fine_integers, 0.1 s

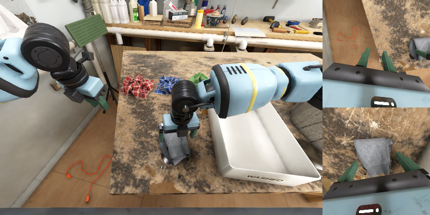R 424 -62 57, 0 0 -100, 14 -99 0, 110. L 476 212 182, 19 -7 -98, -34 -94 0, 36. Base. Head 0 47. Camera 184 0 483, 68 0 -73, 0 -100 0
42354,-6165,5707,-31323,-2204,10,11000,47650,21202,18172,30459,-5384,3086,3569,0,0,0,-5,8208

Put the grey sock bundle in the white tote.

42360,-6117,5333,-31319,-2201,-6,11000,47645,21177,18158,30460,-5382,3085,3569,-8,0,-1,-5,8233
